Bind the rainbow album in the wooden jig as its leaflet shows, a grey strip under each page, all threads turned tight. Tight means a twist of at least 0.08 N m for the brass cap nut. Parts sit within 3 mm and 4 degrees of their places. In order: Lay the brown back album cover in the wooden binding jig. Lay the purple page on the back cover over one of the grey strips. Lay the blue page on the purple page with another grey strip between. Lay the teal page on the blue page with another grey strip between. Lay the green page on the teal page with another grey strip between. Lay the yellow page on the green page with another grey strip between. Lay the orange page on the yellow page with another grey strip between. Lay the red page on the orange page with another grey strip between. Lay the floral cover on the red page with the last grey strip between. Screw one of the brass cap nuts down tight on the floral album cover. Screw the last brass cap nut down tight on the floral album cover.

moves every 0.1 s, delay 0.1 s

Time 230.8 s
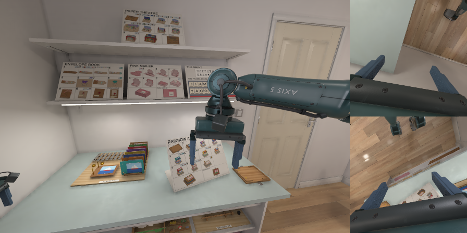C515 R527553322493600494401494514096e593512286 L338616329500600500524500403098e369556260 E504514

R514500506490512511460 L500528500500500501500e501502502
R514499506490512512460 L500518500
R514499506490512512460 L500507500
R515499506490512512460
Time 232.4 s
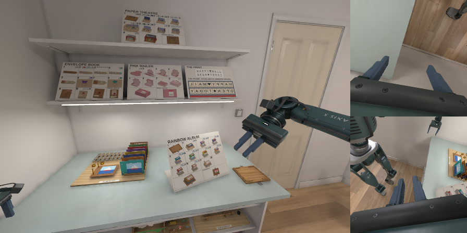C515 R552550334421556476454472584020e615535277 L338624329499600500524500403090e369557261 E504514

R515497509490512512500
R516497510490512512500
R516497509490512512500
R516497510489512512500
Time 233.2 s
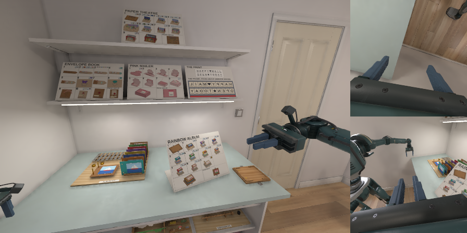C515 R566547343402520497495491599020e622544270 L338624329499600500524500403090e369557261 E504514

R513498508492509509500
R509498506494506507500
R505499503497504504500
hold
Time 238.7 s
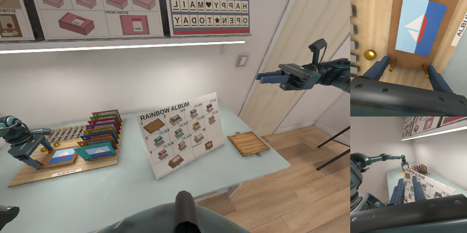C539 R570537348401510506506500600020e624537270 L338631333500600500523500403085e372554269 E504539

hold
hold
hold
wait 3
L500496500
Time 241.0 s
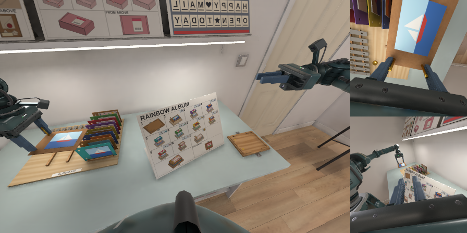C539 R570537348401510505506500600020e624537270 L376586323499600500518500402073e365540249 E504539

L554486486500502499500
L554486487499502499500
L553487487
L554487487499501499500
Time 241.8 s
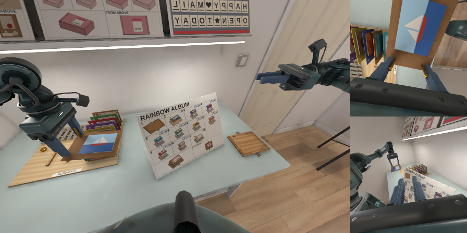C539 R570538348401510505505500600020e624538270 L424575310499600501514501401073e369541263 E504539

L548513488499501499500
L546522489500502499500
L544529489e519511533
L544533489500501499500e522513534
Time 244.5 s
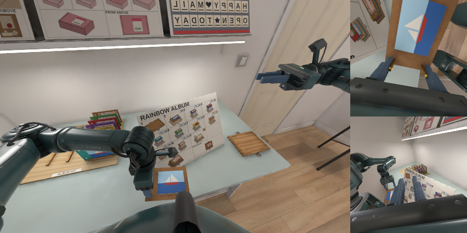C539 R570537348401510506506500600020e625537270 L478611296500600500509500400073e404563302 E504539

B505485506
B505482507
B506479508
B507475509
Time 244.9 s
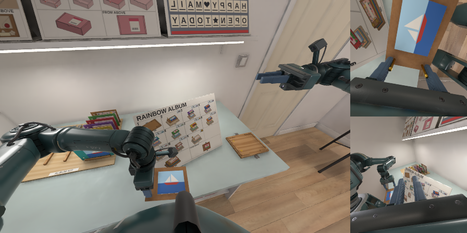C539 R570537348401510506506500600020e625537270 L478611296500600500509500400073e404563302 E504539

B509472511
B510470512
B510468513
B510466513
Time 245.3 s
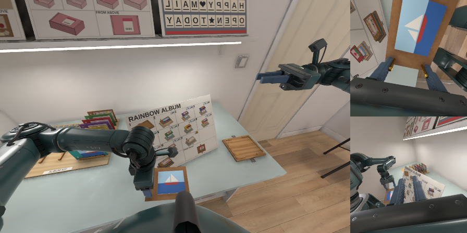C539 R570537348401510506506500600020e625537271 L478611296500600500509500400073e405563302 E504539

B511464514
B512462514
B512461515
B512461515
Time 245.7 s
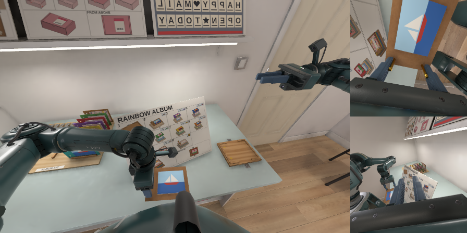C539 R570537348401510506506500600020e626537271 L478611296500600500509500400073e405563302 E504539

B512461515
B512461515
B512461515
B512462515
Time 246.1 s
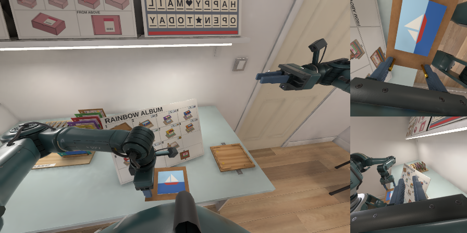C539 R570537348401510506506500600020e624537270 L478611296500600500509500400073e403563302 E504539

B512464515
L500500500 B511465514
B510467513
B509469512
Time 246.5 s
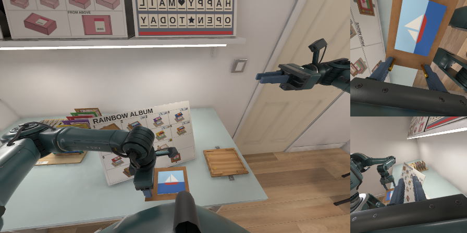C539 R570537348401510505506500600020e625537271 L478611296500600500509500400073e405563302 E504539

B509471511
B508474510
B507477509
B506481507
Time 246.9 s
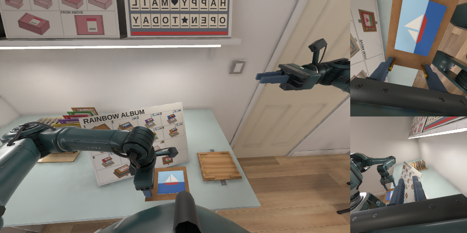C539 R570537348401510505506500600020e625537270 L478611296500600500509500400073e404563302 E504539

B505484506
B504487505
B502491504
B501495502
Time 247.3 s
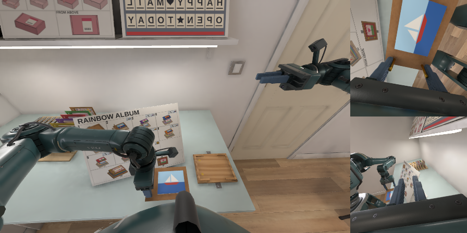C539 R570537348401510505506500600020e624537270 L478611296500600500509500400073e403563302 E504539

hold
hold
hold
hold
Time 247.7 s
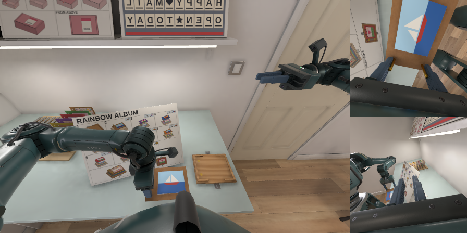C539 R570537348401510506506500600020e624537270 L478611296500600500509500400073e403563302 E504539

L509502504
L519504510
L532507517500501500500
L543509522500502500500
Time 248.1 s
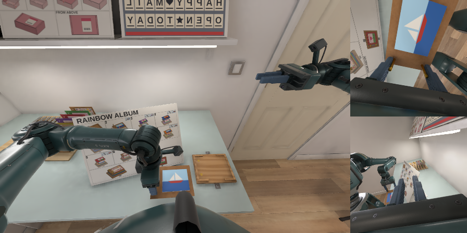C539 R570537348401510506506500600020e624537270 L486612300500600499508499400073e411564306 E504539

L549510525
L550510525501502499500
L550510525
L548510524501502499500
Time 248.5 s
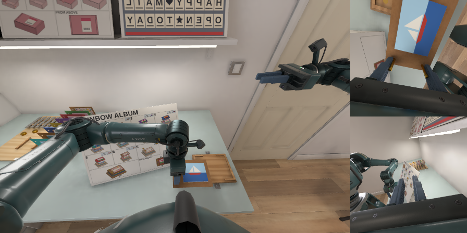C539 R570537348401510506506500600020e624537270 L506617310499600499506500400073e431566311 E504539

L543511522
L537511519
L530512515500501499500
L523513512
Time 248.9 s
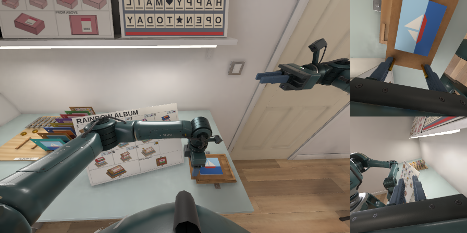C539 R570537348401510506506500600020e624537270 L522622319499600499504499400073e448567312 E504539

L517512509501501499500
L512509506
L508505504
L504502502
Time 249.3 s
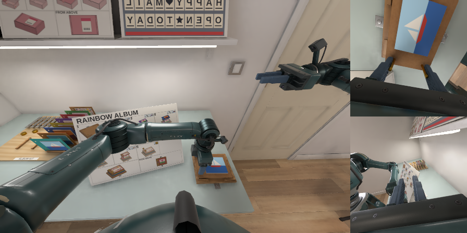C539 R570537348401510506506500600020e624537270 L528626321500600500503500400073e453568311 E504539

L501501501
hold
hold
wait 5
L500501501499500499500
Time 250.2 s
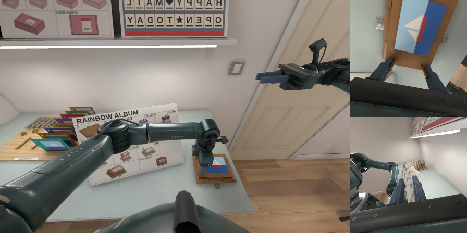C539 R570537348401510506506500600020e624537270 L528626322500600500503500400073e454568311 E504539

L501502502
L503504502499499499500
L504505501
L503504501500499499500
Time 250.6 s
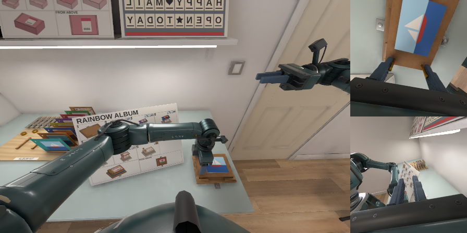C539 R570537348401510506506500600020e624537270 L529628323501600499504499400073e454569310 E504539

L502503501
hold
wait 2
L500500500
L500502500499500500500
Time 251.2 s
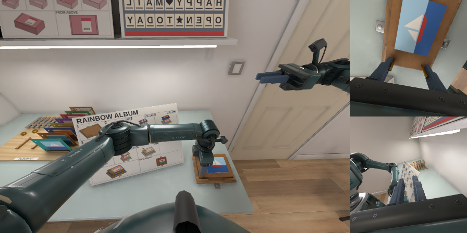C539 R570537348401510506506500600020e624537270 L530628323501600499504499400073e455569310 E504539

L500504500
L501505500
L500506500
L500506500
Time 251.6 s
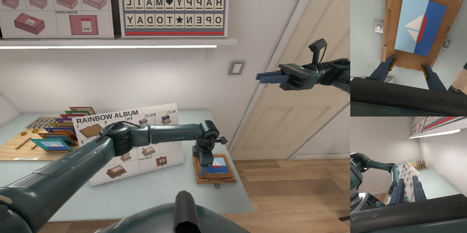C539 R570537348401510506506500600020e624537270 L530630323501600498504498400073e455570310 E504539

L500505500
L500503500
L500502500
hold
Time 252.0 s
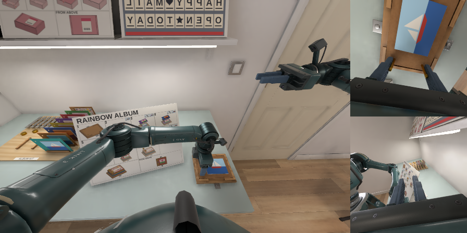C539 R570537348401510506506500600020e624537270 L530632323502600499504499400073e455571309 E504539

hold
L500501500500500501513
hold
hold
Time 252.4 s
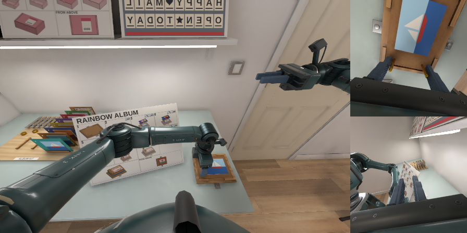C539 R570537348401510506506500600020e624537270 L530632323501600499504499400086e455571309 E504539

hold
R498500500 L500499500
R491503500500500499500 L500493500
R480507500500499497500 L499485500
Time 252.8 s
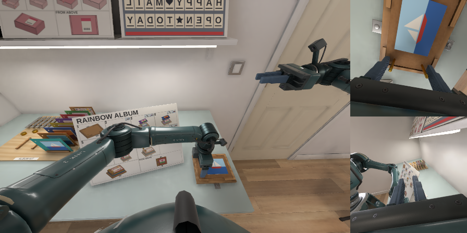C539 R568538348401511505505500600020e624538270 L530631323501600499504499400086e455570309 E504539

R465511501500499495500 L497474499
R452515502500499494500 L493466498
R447517501500499493500 L483464493
R447517501499499492500e490493514 L472464489501500500460
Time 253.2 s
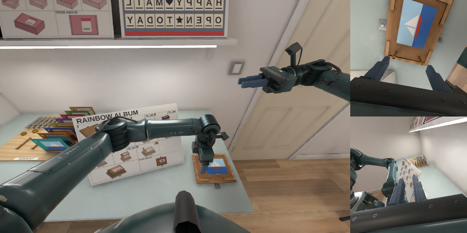C539 R550544348402519503503499600020e621538273 L526618321501600499504499400086e451565312 E504539

R448516501499499492500 L464465486501501500460
R452514501500499493500 L460466484501501501460
R464511501500500495500 L458466483501501501460
R477508500500500497500 L458466483500501501460e461475501
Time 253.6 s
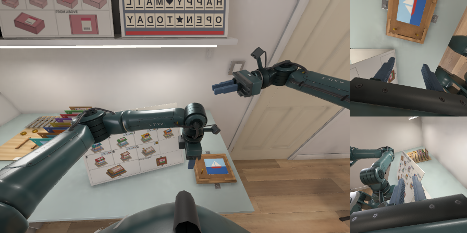C539 R531549349404529502502500600020e616535280 L510603315501600501503501400055e435559314 E504539

R489504500 L458465483500500501461e461469499
R496501500 L459467483500500501500e461465496
L465472485e467473494
L472478488500501501500e475483493
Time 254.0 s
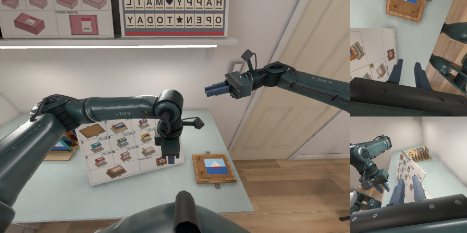C539 R528550349405530502502500600020e615535282 L494589308501600502503502400019e419546313 E504539

L482486493e486492495
L492493497e493496498
Re500501500 L497498499e498499499
Le501499500
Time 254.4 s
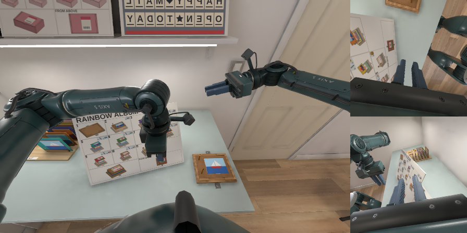C539 R528550349404530502502500600020e615535281 L489585306501600502502502400016e414543311 E504539

Re500496500 L500500500
hold
hold
hold
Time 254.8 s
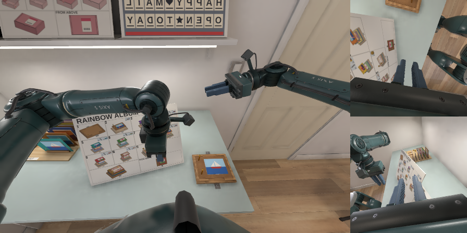C539 R528551349404530502502500600020e615535281 L489586306500600502502502400016e414543311 E504539

hold
B500501500
B500503500
B500506500
B499509500
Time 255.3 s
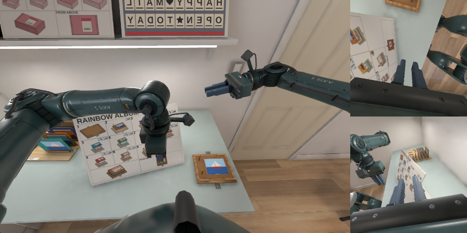C539 R528551349404529502502500600020e615535281 L488586306500600502502502400016e414543311 E504539

B499512500
B499514500
B500517500
B499520500
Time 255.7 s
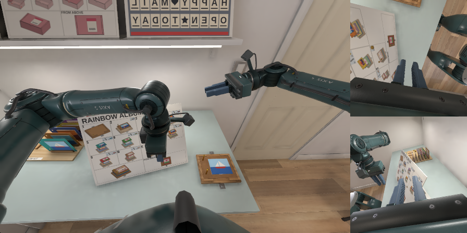C539 R528551349404529502502500600020e615535281 L489586306500600502502502400016e414543311 E504539

B499523500
B499526499
B499528499
B498530500
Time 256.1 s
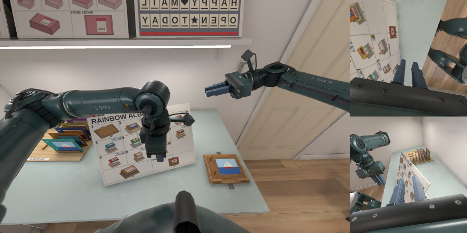C539 R528551349404529502502500600020e617535282 L489586306500600502502502400016e416543311 E504539

B498532500
B498534500
B499535500
B499536500
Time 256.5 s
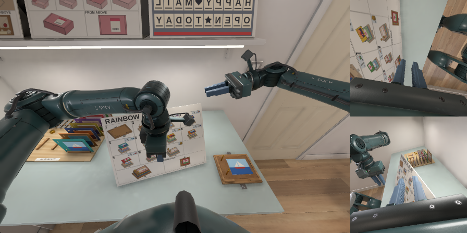C539 R528551349404530502502500600020e615535281 L489586306500600502502502400016e414543311 E504539

B498538499
B498539499
B498540500
B498540500
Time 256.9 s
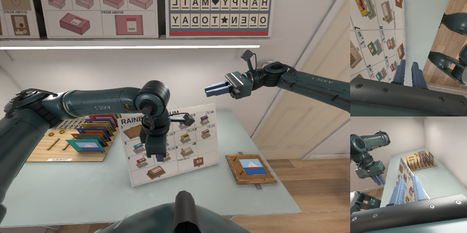C539 R528551349404530502502500600020e615535282 L489586306501600502502502400016e414543311 E504539

B498540500
B498540499
B498540499
B498540500
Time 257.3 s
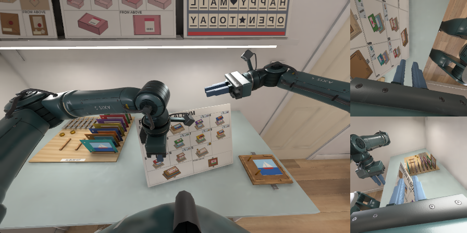C539 R528551349404530502502500600020e615535281 L489586306500600502502502400016e414543311 E504539

B498539500
B499538500
B499537499
B498536500
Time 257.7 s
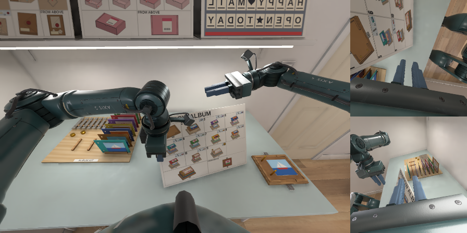C539 R528551349404530502502500600020e617535281 L489586306501600502502502400016e416543311 E504539

B498535500
B498533500
B499531499
B499528499
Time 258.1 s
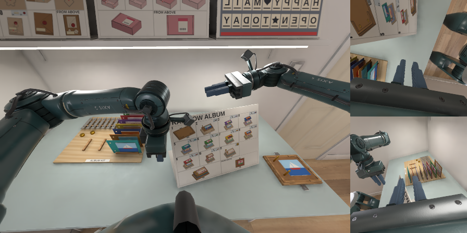C539 R528551349404530502502500600020e616535281 L489586306501600502502502400016e414543311 E504539

B499526500
B499524500
B499522500
B499519500
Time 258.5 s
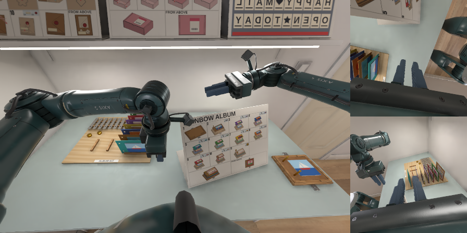C539 R528551349404530502502500600020e616535281 L489586306501600502502502400016e414543311 E504539

B499516500
B499513500
B499510500
B500507500
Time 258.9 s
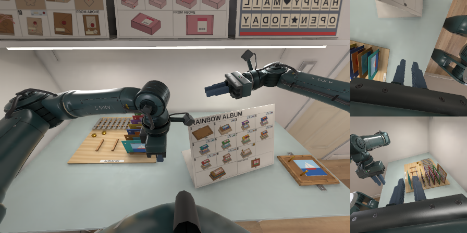C539 R528551349404530502502500600020e616535281 L489586306501600502502502400016e415543311 E504539

B500504500
hold
hold
L496502508
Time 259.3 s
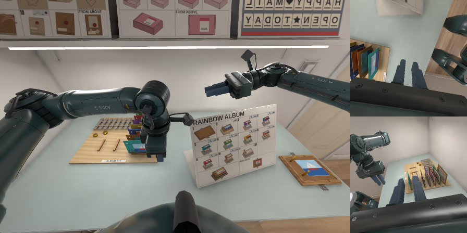C539 R528551349404530502502500600020e615535281 L489586306501600502502502400016e414543311 E504539

L490504519
L483508532
L478510542
R498501500 L476511548
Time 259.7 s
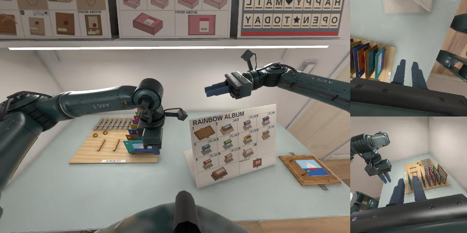C539 R528551349404530502502500600020e615535281 L482588318500600502502502400016e408545308 E504539

R493502500500500499500 L475511549501501500500
R478507500500499497500 L475511549
R463511501500499495500 L475510550
R453514501500499494500 L475511550
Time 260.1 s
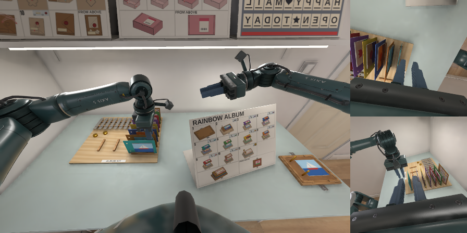C539 R521553349405532501501500600020e614535283 L473592337500600503501503400016e404547306 E504539

R448515501500499493500e472491524 L475511550501500499500
R446516501499499493500e466487525 L476511549502500499500
R447516501500500493500e464489524 L476511549
R453515501500500493500 L476511549
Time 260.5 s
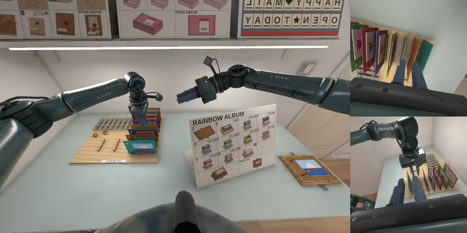C539 R496560349410543499499501600020e598530296 L460598361501600504501504400016e406548307 E504539

R460512501500499494500 L478509546501501500500
R473508501 L483508537502501500500
R485504500500500498500 L488505527
R495502500 L495502515
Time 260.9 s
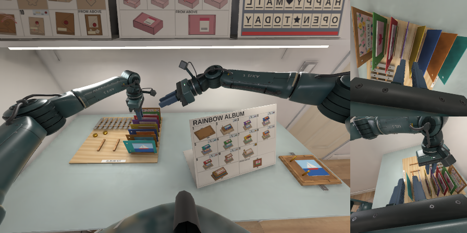C539 R484564349412548498498501600020e588529301 L452601377500600505500505400016e412548310 E504539

L499500506
L500500502
hold
hold
